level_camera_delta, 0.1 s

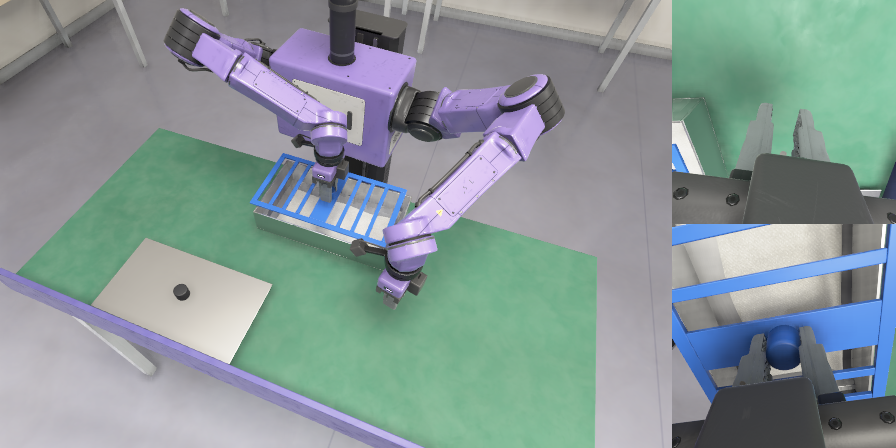R -13 797 690, -1 100 1, -37 0 -93, 29. L 125 763 377, 0 100 0, -57 0 -82, 22. Base. Camera 923, 0 81 59, 100 -1 0

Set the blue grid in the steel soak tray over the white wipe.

R510515499499500499471 L499499500 B500500500
